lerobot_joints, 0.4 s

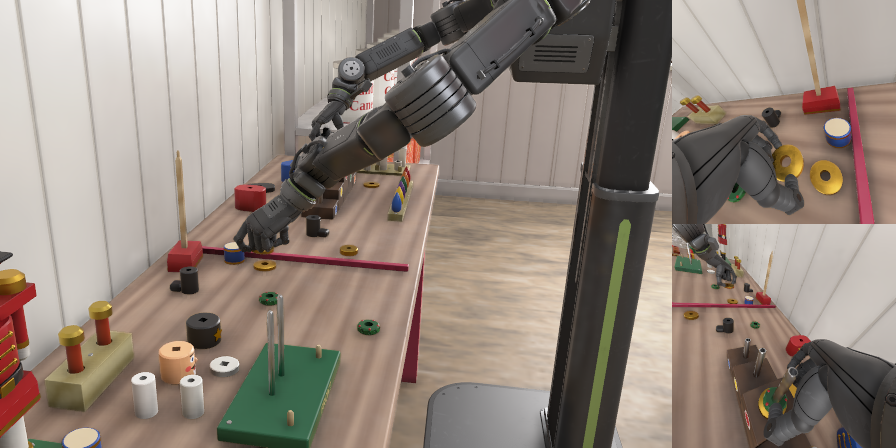R joints 60 59 -88 86 115 -38 -28, 498 -236 127, -25 27 -93, 77 64 -3, 31, tips 12 10 91, 13 69 92, 5 37 59, -9 33 52, -18 33 48. L joints 48 50 -87 95 15 -56 119, 529 253 52, 16 -26 -95, -77 -63 4, 24, tips 13 -14 91, 14 -64 91, 6 -38 54, -9 -35 48, -18 -35 44. Torso joints 765. Base. Camera 196 1318 507, 17 -92 -34, -98 -19 1
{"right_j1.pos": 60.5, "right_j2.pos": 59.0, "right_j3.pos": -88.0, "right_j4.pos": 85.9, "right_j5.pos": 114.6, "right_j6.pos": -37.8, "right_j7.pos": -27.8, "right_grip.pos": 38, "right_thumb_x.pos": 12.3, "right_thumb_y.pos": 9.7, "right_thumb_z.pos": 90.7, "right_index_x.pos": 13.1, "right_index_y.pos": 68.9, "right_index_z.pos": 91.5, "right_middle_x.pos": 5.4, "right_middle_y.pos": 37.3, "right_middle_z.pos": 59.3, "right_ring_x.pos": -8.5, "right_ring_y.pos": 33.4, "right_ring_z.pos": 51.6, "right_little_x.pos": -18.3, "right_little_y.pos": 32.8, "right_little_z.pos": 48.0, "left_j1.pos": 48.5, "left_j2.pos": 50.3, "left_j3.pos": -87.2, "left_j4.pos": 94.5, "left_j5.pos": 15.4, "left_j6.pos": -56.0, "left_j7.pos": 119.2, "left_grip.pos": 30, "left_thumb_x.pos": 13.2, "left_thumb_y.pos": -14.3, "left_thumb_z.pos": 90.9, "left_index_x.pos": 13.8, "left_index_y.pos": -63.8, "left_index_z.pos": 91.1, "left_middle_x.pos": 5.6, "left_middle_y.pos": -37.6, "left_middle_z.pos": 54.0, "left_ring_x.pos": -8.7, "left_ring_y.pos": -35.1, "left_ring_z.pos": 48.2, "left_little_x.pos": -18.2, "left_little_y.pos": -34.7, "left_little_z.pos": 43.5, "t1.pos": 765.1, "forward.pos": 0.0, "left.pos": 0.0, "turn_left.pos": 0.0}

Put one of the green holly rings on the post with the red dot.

{"right_j1.pos": 67.4, "right_j2.pos": 63.1, "right_j3.pos": -89.0, "right_j4.pos": 92.3, "right_j5.pos": 112.9, "right_j6.pos": -41.6, "right_j7.pos": -21.0, "right_grip.pos": 38, "right_thumb_x.pos": 12.0, "right_thumb_y.pos": 9.9, "right_thumb_z.pos": 90.2, "right_index_x.pos": 13.0, "right_index_y.pos": 69.0, "right_index_z.pos": 91.5, "right_middle_x.pos": 5.4, "right_middle_y.pos": 36.2, "right_middle_z.pos": 61.8, "right_ring_x.pos": -8.5, "right_ring_y.pos": 33.2, "right_ring_z.pos": 54.9, "right_little_x.pos": -18.1, "right_little_y.pos": 32.7, "right_little_z.pos": 48.7, "left_j1.pos": 53.0, "left_j2.pos": 42.1, "left_j3.pos": -90.0, "left_j4.pos": 98.8, "left_j5.pos": 19.8, "left_j6.pos": -57.7, "left_j7.pos": 107.9, "left_grip.pos": 11, "left_thumb_x.pos": 13.4, "left_thumb_y.pos": -18.9, "left_thumb_z.pos": 89.8, "left_index_x.pos": 14.2, "left_index_y.pos": -60.3, "left_index_z.pos": 90.4, "left_middle_x.pos": 5.6, "left_middle_y.pos": -37.7, "left_middle_z.pos": 53.9, "left_ring_x.pos": -8.9, "left_ring_y.pos": -35.3, "left_ring_z.pos": 48.2, "left_little_x.pos": -17.8, "left_little_y.pos": -34.7, "left_little_z.pos": 43.4, "t1.pos": 765.2, "forward.pos": 0.0, "left.pos": 0.0, "turn_left.pos": 0.0}
